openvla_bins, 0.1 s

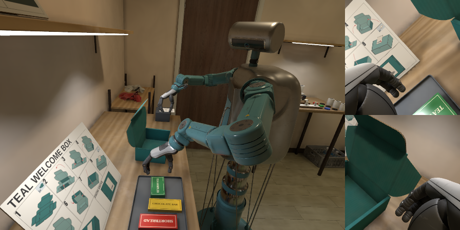R -39 -30 1234, -1 100 4, -98 -1 -18, 28, tips 15 25 124, 21 69 126, 4 69 125. L -55 226 805, -7 92 38, 99 3 10, 72, tips 15 -3 124, 21 -90 125, 4 -91 125. Base. Camera 611, 7 -92 -38

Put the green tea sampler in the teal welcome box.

128 128 128 128 128 128 76 128 128 128 128 128 128 128 128 128 127 140 133 128 126 127 193 128 128 128 128 128 128 128 128 128 128 128 128
